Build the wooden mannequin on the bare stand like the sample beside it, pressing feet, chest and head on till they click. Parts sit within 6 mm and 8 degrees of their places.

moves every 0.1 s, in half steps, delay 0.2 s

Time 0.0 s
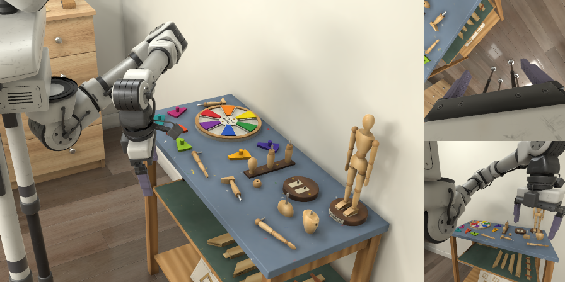C532 R472683505514598514499514401110e475632587

hold
R502498514499500503500
R506494539498500505500
R517496567498498510500
R526504589497498512460
R533516599496496515460e435546595
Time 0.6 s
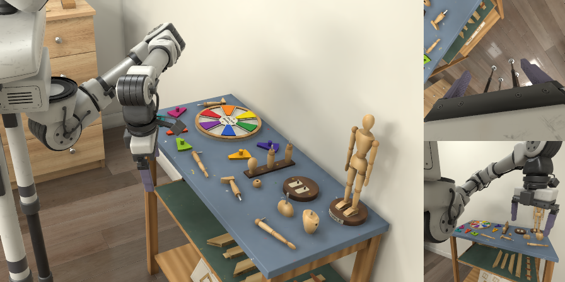C532 R473682510512598513499513401110e473634591

R536526600495496513460e413526591
R533530599496496511500e401508579
R531530600495496509460e404514569
R530528603494496507460e403510558
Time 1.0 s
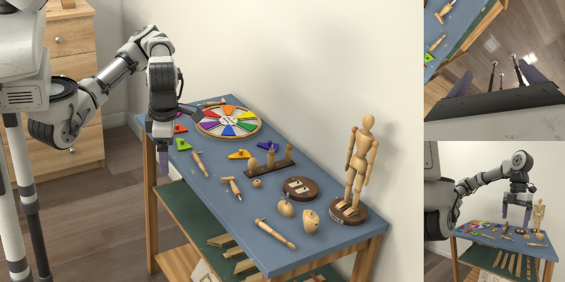C532 R479686531501600509501509400094e460642610

R526526604495496504460e405510548
R521522607496496502471
R518520606496498502500e414516534
R516520606495498502500e415510526
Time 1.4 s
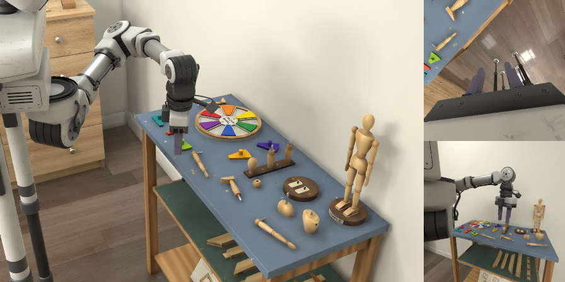C532 R485692553496600505503506400037e439645623

R517518608496496500500e424514521
R515516609495496498500e431522517
R515514609497496497500e432504510
R513516608497496497500e440504507
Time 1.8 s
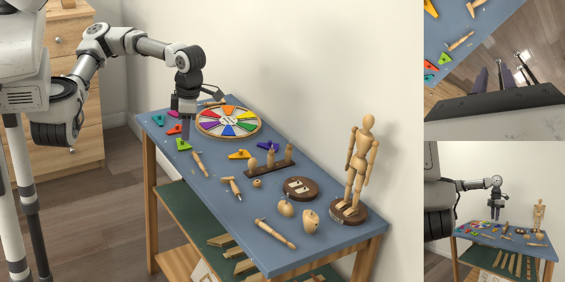C532 R489696575495600501505501400029e422649629

R513514608498496495500e450516507
R513514608497496493500e459528507
R514514610497496493500e461526506
R512516611497496493500e469526505
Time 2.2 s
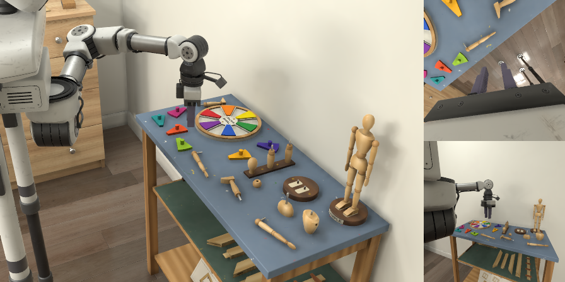C532 R491699598498600498508498400029e410652631

R511514609498496490500e476530504
R511516609499496487500e477528503
R512516611499496487500e484526503
R512516611498496486500
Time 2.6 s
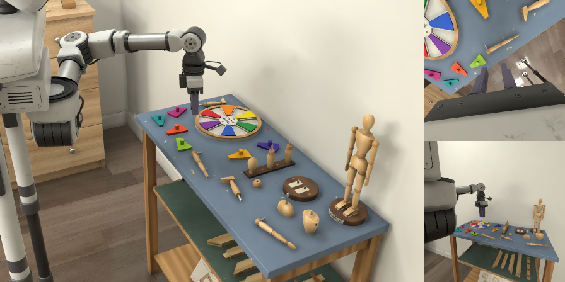C532 R494703621504600495511494401029e403658632

R513516608499496483500
R513516608501496482500
R512518611502496479500
R512520611503496477500
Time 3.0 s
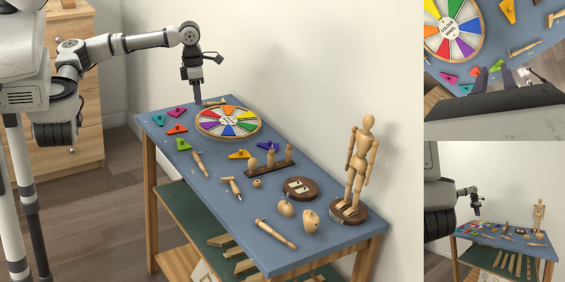C532 R496706644515599493513491401029e400664632

R512522611504496474500
R511524609506494469500
R512528606507494466500
R510532603510492463500
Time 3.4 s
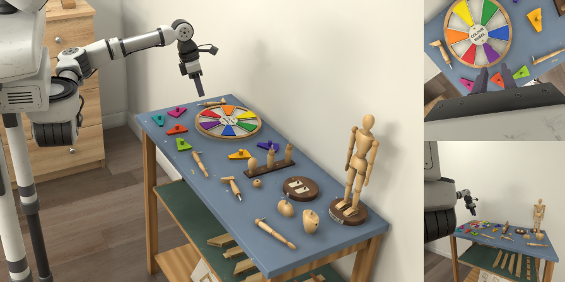C532 R498711668531595495514491401029e399671633

R511534598512492462500
R510538592514490463500
R510542587514490463500
R509544586513488466500
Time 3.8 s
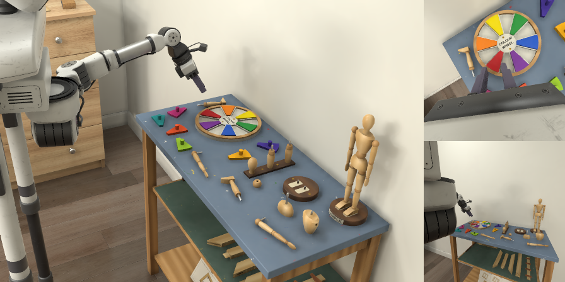C532 R500718689554584503517493402029e398681632

R510546581513488470500
R509538564513488479500
R506526543510492487500
R506512524505496491500
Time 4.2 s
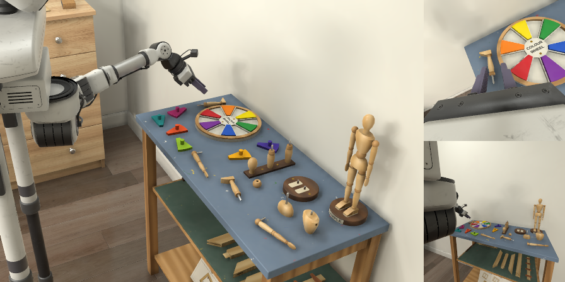C532 R501728706571569515523498403029e399693630

R505506511502498495500
hold
hold
hold
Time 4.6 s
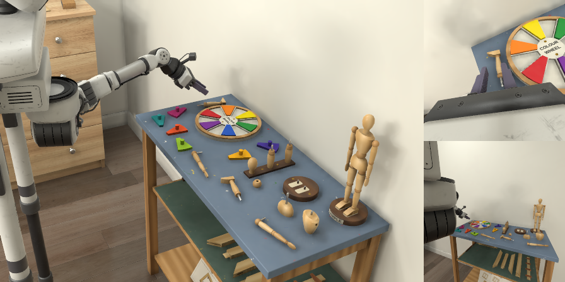C532 R502731711574565519526500403029e402697630

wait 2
R510520498
R523540497500502500500
R529552496
R528548499500502500500
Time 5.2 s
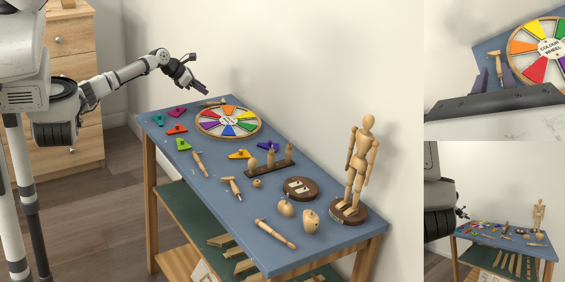C532 R503732711574565520526500403029e402698629

R522542499500502500500
R518532501
R510518502
hold
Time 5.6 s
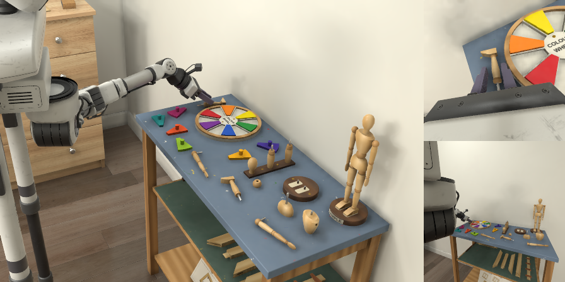C532 R508742710574565518524499403029e409701628

R498500501
R498500501500500500471
R500500500
hold
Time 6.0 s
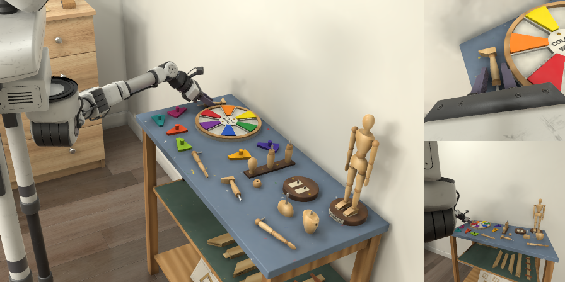C532 R510744711574565518524499403029e411702628

hold
hold
hold
hold
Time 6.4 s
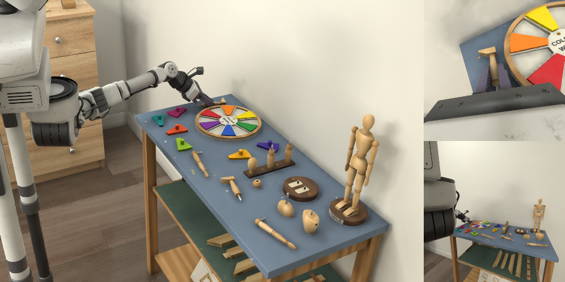C532 R510744711574565518524499403016e411702628

hold
R500480500
R500460500
R499446498495496502500
R501444493486490504500
R509436481479484507500
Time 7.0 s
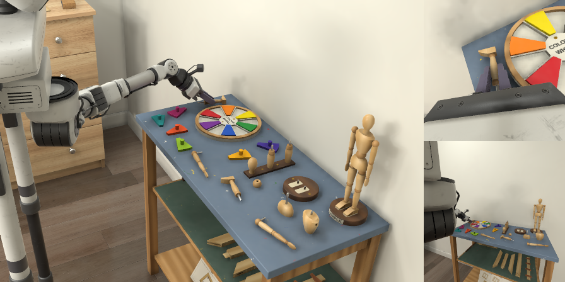C532 R510740711574565518524500403016e410700629

R519434468474478510500
R529438452472476510500
R536446438470478511500
R544456426469478509500
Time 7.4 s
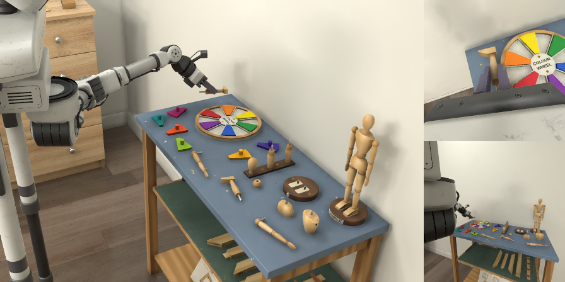C532 R511727707569570517535488407016e409691631

R549462419469476509500
R553468411470476511500
R555472406468478512500
R556478403468478512500
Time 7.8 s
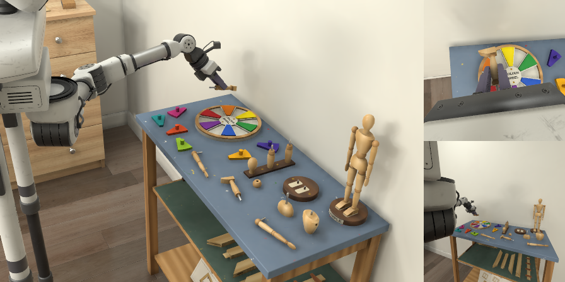C532 R520717692561578512552472419016e411682632

R556480405470478511500e546480495
R555478406470478511500e547482492
R552480405470478511500e549480492
R548480406471476513500e551478491
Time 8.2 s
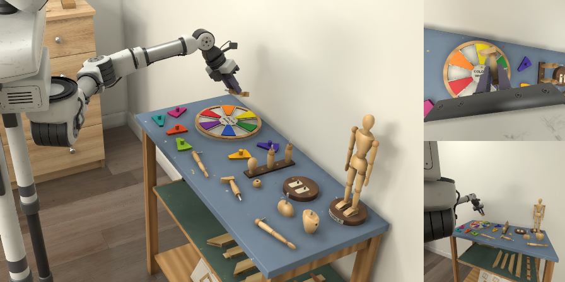C532 R531712673552585504567462436016e420676632

R547482409471478513500
R546484412471478513500
R544484413471478513500
R544486413471478513500
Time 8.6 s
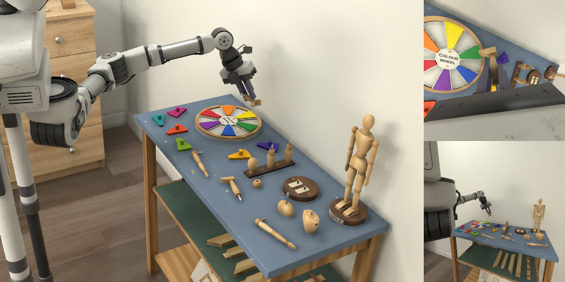C532 R542708653545589493580457457016e431672630

R543488413471478513500
R543490413471478513500
R541492414471476513500
R543494413471476513500
